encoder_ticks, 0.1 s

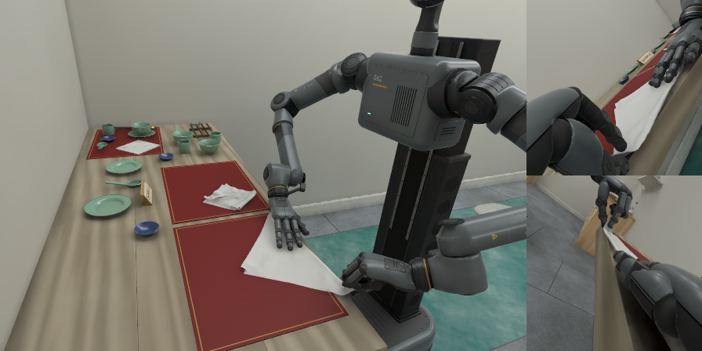R joints 42 47 -85 103 36 -7 16, 467 36 738, 11 33 -94, 30 89 35, 28, tips 58 103 74, 33 142 97, 6 153 101, -22 144 97. L joints -23 64 -2 114 121 -28 -71, 459 304 802, 36 -34 -87, -64 59 -50, 0, tips 17 -36 123, 24 -56 125, 6 -44 75, -13 -40 67. Torso joints 637. Base. Camera 889 706 1319, -40 -81 -42, -90 43 5
2528,2588,1078,3219,2456,1974,2226,28,58,103,74,33,142,97,6,153,101,-22,144,97,1791,2775,2024,3343,3426,1729,1241,0,17,-36,123,24,-56,125,6,-44,75,-13,-40,67,637,0,0,2048

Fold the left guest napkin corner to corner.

2532,2584,1076,3217,2458,1963,2229,27,58,104,74,33,145,91,6,150,105,-22,144,97,1795,2812,2014,3363,3413,1754,1281,0,17,-40,123,24,-52,125,6,-44,75,-13,-40,67,637,0,0,2048
